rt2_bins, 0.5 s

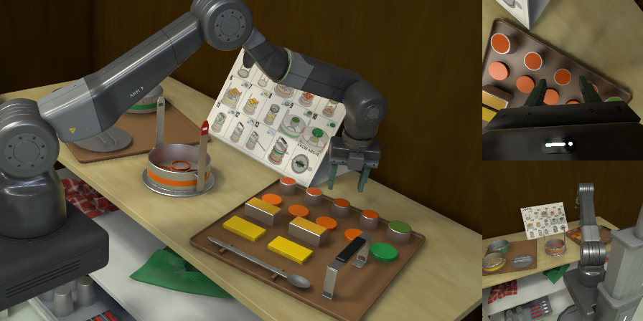R 706 -300 846, 12 12 -98, 71 -71 0, 60. Base. Camera -431 -1011 1552, 65 60 -46, 71 -69 10

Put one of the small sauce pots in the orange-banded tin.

0 128 128 87 128 128 128 116 128 128 128
